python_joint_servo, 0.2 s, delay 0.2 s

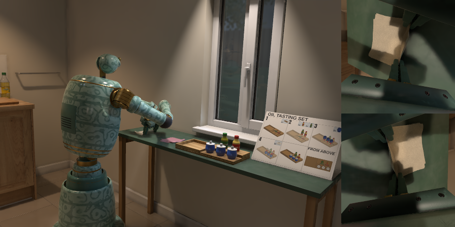R joints 71 20 -57 84 109 -109 -93, 548 -44 803, -9 38 -92, 1 92 38, 3. L joints 95 -10 -99 79 125 -130 138, 450 -45 802, 8 38 -92, 2 -93 -38, 3. Torso joints 216. Base. Camera -967 -1615 1314, 72 67 -17, 69 -73 3
right.servo_j([1.233, 0.350, -0.996, 1.462, 1.904, -1.901, -1.621])
right.gripper.move(0.003)
left.servo_j([1.652, -0.168, -1.722, 1.382, 2.178, -2.276, 2.402])
left.gripper.move(0.003)
torso.move(0.216)
base.move(0.000, 0.000, 0.000)

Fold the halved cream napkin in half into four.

right.servo_j([1.224, 0.355, -0.991, 1.461, 1.899, -1.895, -1.635])
right.gripper.move(0.018)
left.servo_j([1.648, -0.187, -1.729, 1.357, 2.180, -2.280, 2.396])
left.gripper.move(0.018)
